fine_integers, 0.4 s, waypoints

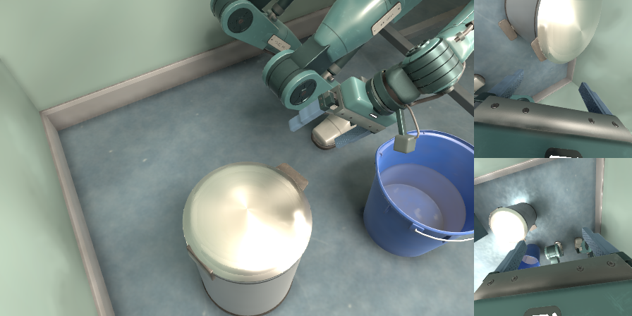R 474 77 735, 0 0 -100, 0 -100 0, 110. L 263 362 482, 52 -32 -79, 75 -26 61, 110. Camera 567 655 1020, -23 -49 -84, -89 46 -2
47447,7732,73524,-31416,38,3,11000,26258,36225,48215,20807,14098,3548,11000

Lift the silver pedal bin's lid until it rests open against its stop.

47446,7734,73520,-31417,38,0,11000,26618,36529,40692,16447,17592,6044,11000
